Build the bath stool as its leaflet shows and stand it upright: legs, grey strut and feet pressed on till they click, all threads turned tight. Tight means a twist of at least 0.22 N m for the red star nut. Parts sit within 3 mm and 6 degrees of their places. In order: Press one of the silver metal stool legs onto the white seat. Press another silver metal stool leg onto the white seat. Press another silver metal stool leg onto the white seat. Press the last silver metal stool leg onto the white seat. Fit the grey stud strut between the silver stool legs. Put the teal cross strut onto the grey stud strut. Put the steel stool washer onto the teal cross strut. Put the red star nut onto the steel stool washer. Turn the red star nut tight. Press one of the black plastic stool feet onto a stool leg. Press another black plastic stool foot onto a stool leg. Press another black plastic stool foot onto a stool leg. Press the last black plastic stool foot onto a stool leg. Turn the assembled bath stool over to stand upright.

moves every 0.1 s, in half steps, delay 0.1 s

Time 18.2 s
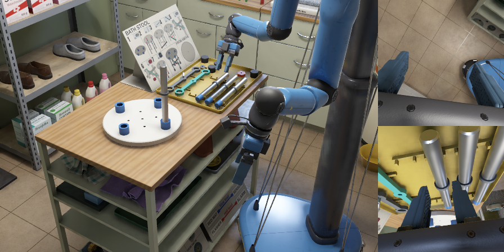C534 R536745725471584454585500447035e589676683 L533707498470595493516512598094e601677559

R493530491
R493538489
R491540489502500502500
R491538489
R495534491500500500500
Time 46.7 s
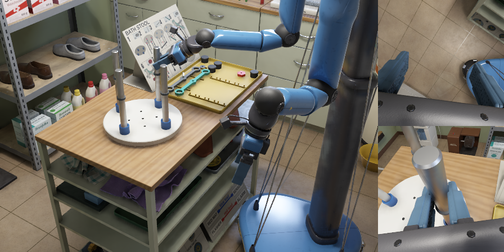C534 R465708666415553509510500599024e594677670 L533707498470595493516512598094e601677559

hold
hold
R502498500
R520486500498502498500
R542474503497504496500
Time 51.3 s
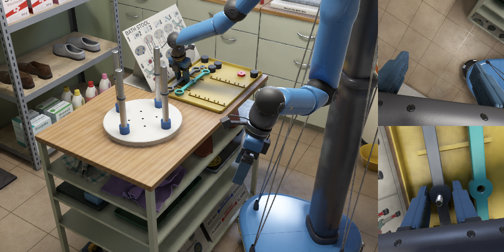C534 R492760731514596523585500448029e545659692 L533707498470595493516512598094e601677559

R498494498
R497474490498498500500
R495448477496492501500
R491428459494486503500
R487416442491480505500
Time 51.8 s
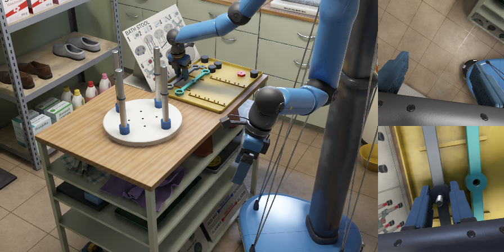C534 R491754729512597521586500450029e551663688 L533707498470595493516512598094e601677559

R481410427489474507500
R476406416487468508500
R472402416485462508500
R469398422485460510500
R467396427484458512500
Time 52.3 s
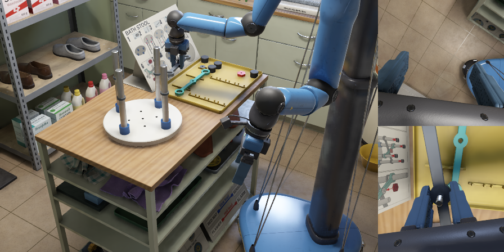C534 R485729709501599513597503474029e562670680 L533707498470595493516512598094e601677559

R466394431484454512500
R459392437484450514500
R453394438484448514500
R446402433488446515500
R440412428492446517500
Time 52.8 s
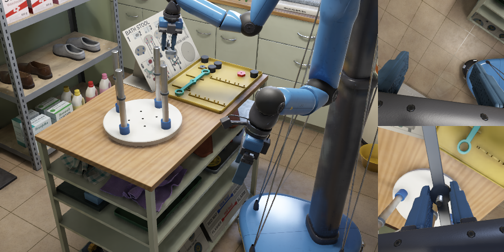C534 R475700690486599496597515517029e558668678 L533707498470595493516512598094e601677559

R435428420498446516500
R435446409506446513500
R440464400515452510500
R448478395523458507500
R461488394532464504500
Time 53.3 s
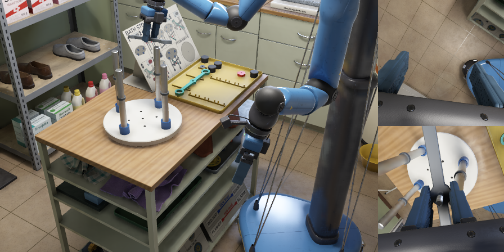C534 R458683667479597489575524562029e543660672 L533707498470595493516512598094e601677559

R474496400536470502500
R486508418532478500500
R495518441526484499500
R498514469514490500500
R501504492504498500500
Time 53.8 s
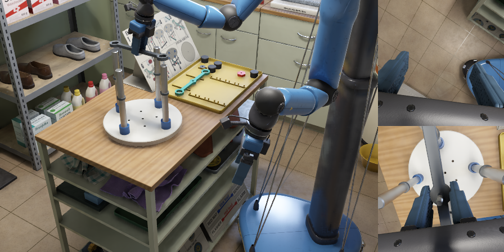C534 R451684643478597512555502584029e537654655 L533707498470595493516512598094e601677559

hold
hold
R500498500
hold
R500500500
